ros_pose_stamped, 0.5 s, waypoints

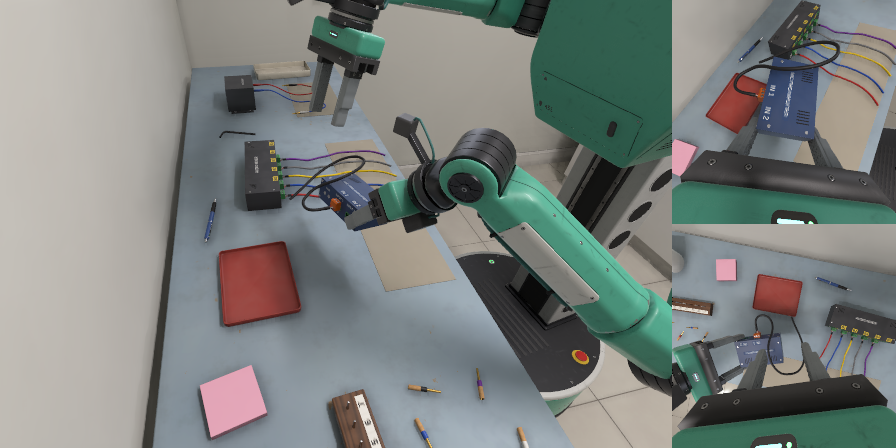R 658 -47 287, 28 8 -96, 25 -97 -1, 50. L 624 68 153, 29 -58 -76, -96 -20 -21, 70. Camera 863 475 555, -30 -68 -67, -93 37 3
right_pose: {position: {x: 0.6579, y: -0.0470, z: 0.2867}, orientation: {x: -0.981, y: -0.121, z: -0.147, w: 0.024}}
right_gripper: {position: 0.0502}
left_pose: {position: {x: 0.6238, y: 0.0682, z: 0.1528}, orientation: {x: 0.706, y: -0.617, z: 0.323, w: 0.132}}
left_gripper: {position: 0.0700}

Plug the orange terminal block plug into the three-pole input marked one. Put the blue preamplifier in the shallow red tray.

right_pose: {position: {x: 0.6275, y: -0.1111, z: 0.2939}, orientation: {x: -0.971, y: -0.119, z: -0.205, w: 0.025}}
left_pose: {position: {x: 0.7214, y: 0.0623, z: 0.1261}, orientation: {x: 0.696, y: -0.631, z: 0.295, w: 0.174}}
left_gripper: {position: 0.0599}
